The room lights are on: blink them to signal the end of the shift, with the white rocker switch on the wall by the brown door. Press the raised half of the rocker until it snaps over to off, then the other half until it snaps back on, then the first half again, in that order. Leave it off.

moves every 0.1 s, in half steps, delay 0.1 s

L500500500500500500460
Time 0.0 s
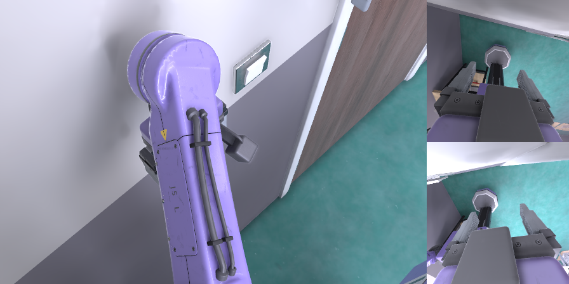C564 R562654391500600500572500569094e591637322 L487661320500600500572500570094e504639245

L504502504502500504460
L507506510508500508460
L518514525517500515460
L528522538525500525463
L547532557532502530500
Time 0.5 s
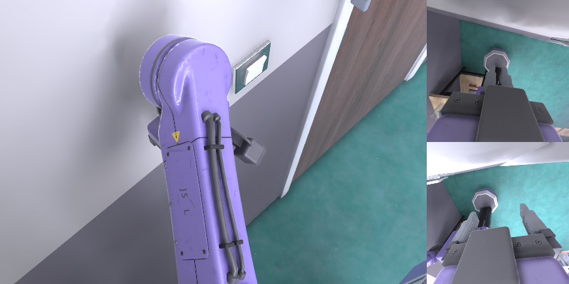C564 R562654391500600500572500569094e591637322 L488662322495600505572500570000e505638243

L562542572534502532500e537480476
L573550586536502532500e526490494
L580554593536502532500e519500511
L582556599536502532500e520506529
L580556601536502532500e533510542
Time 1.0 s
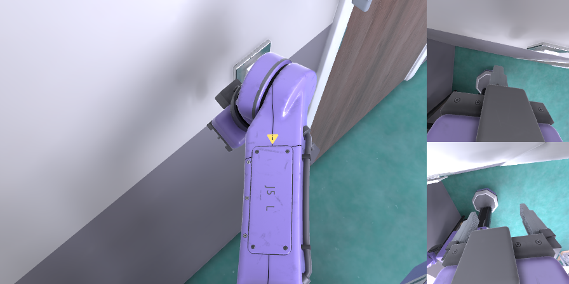C564 R563654391500600500572500569094e591637322 L502672339472592529572501569000e511635240

L576556604536502532500e539514554
L568552604536502530500e536524564
L554544601534502530500e526530567
L535534592536502530500e518532561
L516524575532502528500e513526547
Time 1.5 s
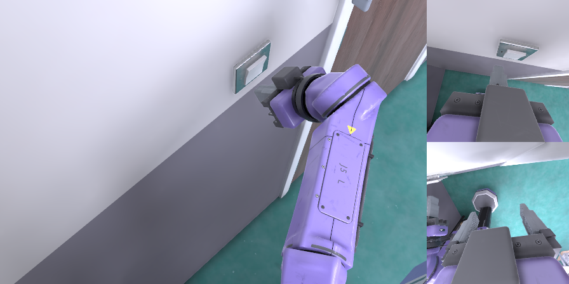C564 R563654391500600500572500569094e591637322 L516683360453573549573501569000e518639251

L505514554527500522500e510518531
L500506530519500515500e507510518
L499500514
hold
hold
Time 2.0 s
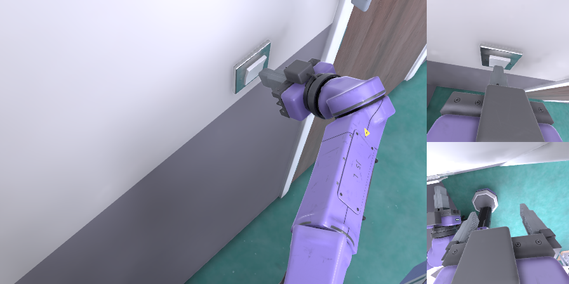C564 R562654391500600500572500569094e591637322 L517685369444558560573500568000e520643258

hold
L494498506
L489498511e485512511
L483498517e477518517
L481500519e475520520
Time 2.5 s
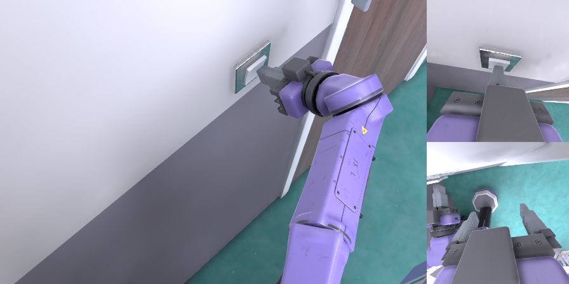C564 R562654391500600500572500569094e591637322 L516685371444558560573500568000e520643259

L483498515e483514515
hold
hold
L492500508
hold
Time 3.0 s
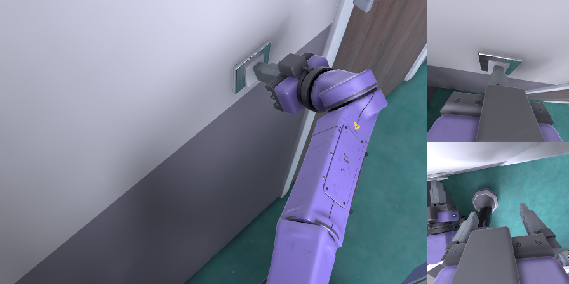C564 R563654391500600500572500569094e591637322 L515685372444558560573500568000e516646261

hold
L502500498
R498502504 L511504487
L517522481
L519540479
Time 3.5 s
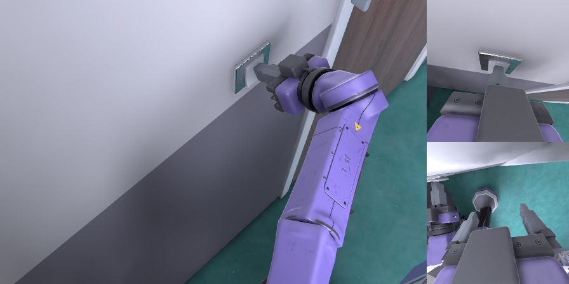C564 R562654392500600500572500569094e591637322 L515685371444558560573500568000e517645260

L511550485
L502550498e498506508
L491538511
L483522519
L477506523
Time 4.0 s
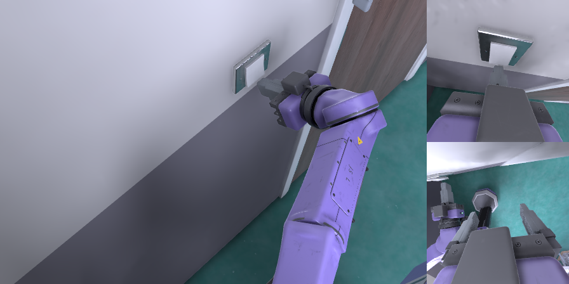C564 R563654391500600500572500569094e591637322 L516694370444557560573500568000e518645260

L479500519
L485498513
L490498509
L500498498
L511494487
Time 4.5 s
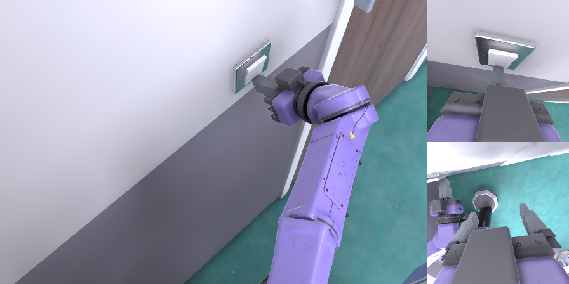C564 R563654390500600500572500569094e591637322 L515695372445558560573500568000e517647263

L517478481e505484482
L521460477e503484480
L513446483e499490486
L502444496e498494492
R500500500 L489462511e496502502
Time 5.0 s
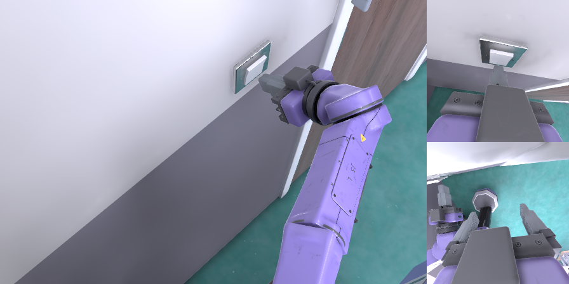C564 R563654391500600500572500569094e591637322 L517688369444557560573500568000e517644259

L481482521e495508510
L479496523e495512514
L483500521e495512514
L489500513e497510510
hold
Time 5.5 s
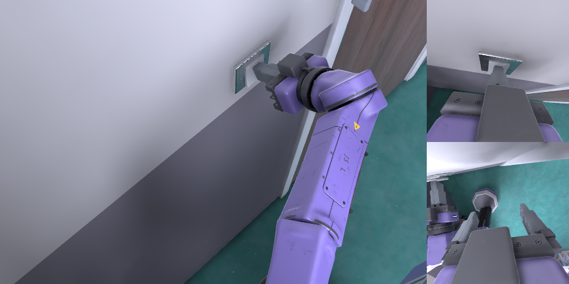C564 R563654391500600500572500569094e591637322 L515685372444558560573500568000e517645261

hold
hold
hold
L502500498
L515500485502500502540
L538496462502500500540
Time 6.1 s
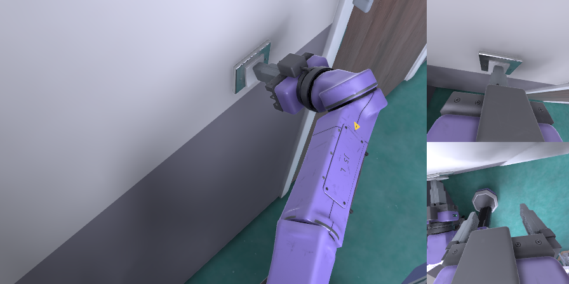C564 R563654391500600500572500569094e591637322 L515685372444558560573500568000e517646261

L558490438500500500540e508470461
L572482422500500500540e500472458
L571478420500500500540e492478464
L558480432500500500520e490484473
L543484451e495488478
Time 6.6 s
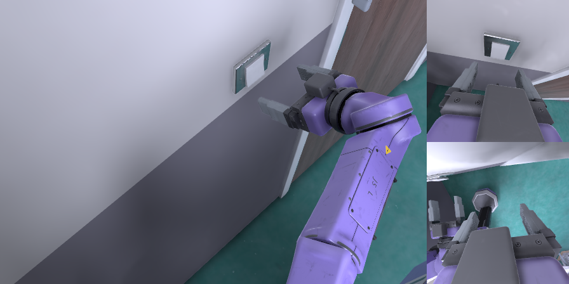C564 R563654391500600500572500569094e591637322 L526683360444557560573500568085e518640254

L524492473498500500500e499494488
L511496487e502498496
hold
L502498498
hold
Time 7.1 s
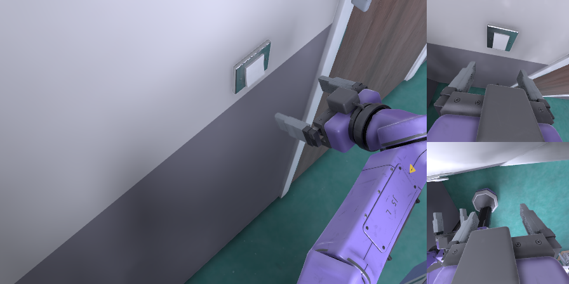C564 R562654391500600500572500569094e591637322 L532680354444557560573500568094e517639251

L500500500
hold
hold
hold
hold
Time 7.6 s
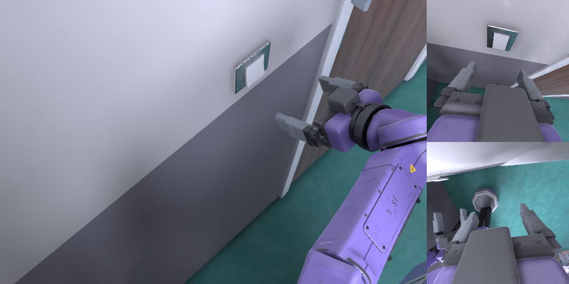C564 R562654391500600500572500569094e591637322 L532680354444557560573500568094e517639251

hold
hold
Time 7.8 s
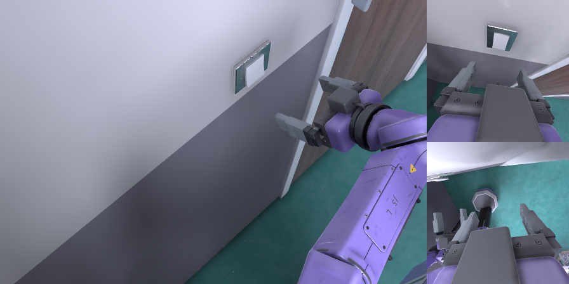C564 R562654391500600500572500569094e591637322 L532680354444557560573500568094e517639251

hold
hold
hold
hold
hold
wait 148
done
